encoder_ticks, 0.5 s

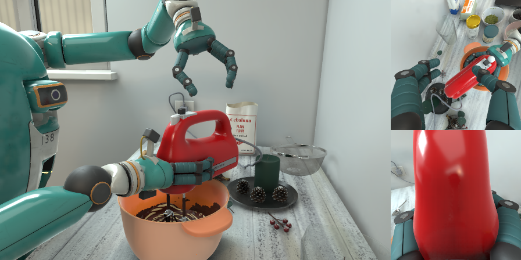R joints 9 54 -15 128 -136 14 -86, 468 -168 958, 76 64 -10, 64 -77 1, 70, tips 0 -43 146, 12 43 147, -12 45 147. L joints 102 29 -53 85 -95 71 -105, 510 -155 1120, 21 -60 -77, -97 -3 -24, 60, tips 0 40 146, 12 -38 146, -12 -38 147. Torso joints 463. Base. Camera 388 -770 1195, 14 95 -27, 99 -15 0
2154,2659,1879,3505,504,2212,1074,70,0,-43,146,12,43,147,-12,45,147,3209,2379,1446,3015,970,2854,849,60,0,40,146,12,-38,146,-12,-38,147,463,0,0,2048

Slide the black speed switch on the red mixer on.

2153,2658,1880,3507,503,2212,1075,56,0,-1,131,12,8,139,-12,10,139,3208,2380,1446,3018,968,2854,851,60,0,39,146,12,-38,146,-12,-38,146,463,0,0,2048
